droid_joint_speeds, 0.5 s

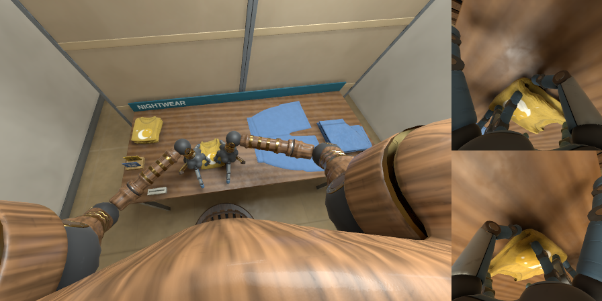R joints 55 46 -117 105 45 -72 -26, 484 -61 30, -1 19 -98, 0 98 19, 37, tips 0 -28 179, 146 0 157, 0 28 179, -146 0 158. L joints 69 34 -115 106 38 -81 -40, 481 91 30, 0 -19 -98, 0 98 -19, 36, tips 0 28 179, 146 0 157, 0 -28 179, -145 0 158. Torso joints 545. Base. Camera 98 -10 969, 44 -7 -89, -16 -99 0

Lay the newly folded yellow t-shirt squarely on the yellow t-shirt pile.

[0.00, -0.01, -0.01, -0.04, -0.01, 0.03, -0.02, 0.81, 0.000, 0.000, 0.000, 0.000, 0.000, 0.000, 0.000, 0.000, 0.000, 0.000, 0.000, 0.000, -0.01, -0.01, -0.01, -0.04, -0.01, 0.04, -0.01, 0.81, 0.000, 0.000, 0.000, 0.000, 0.000, 0.000, 0.000, 0.000, 0.000, 0.000, 0.000, 0.000, 0.000, 0.000, 0.000, 0.000]
